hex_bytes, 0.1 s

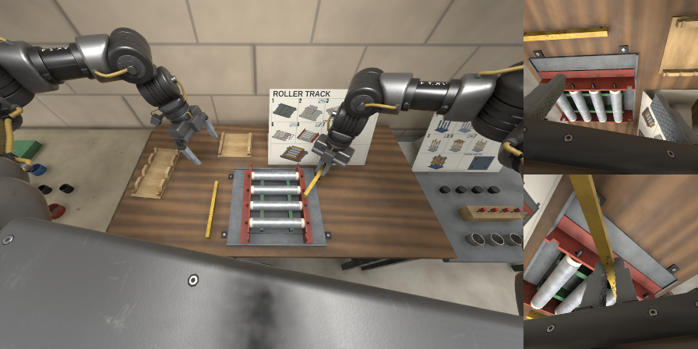R 206 532 358, -11 99 -10, 81 2 -59, 12. L -183 460 401, 32 94 -11, 32 0 95, 110. Base. Head 10 57. Camera 663, 0 84 54, 100 0 0

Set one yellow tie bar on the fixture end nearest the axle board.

7D075C8088528128EDFFF800800800800800800000800800800800800
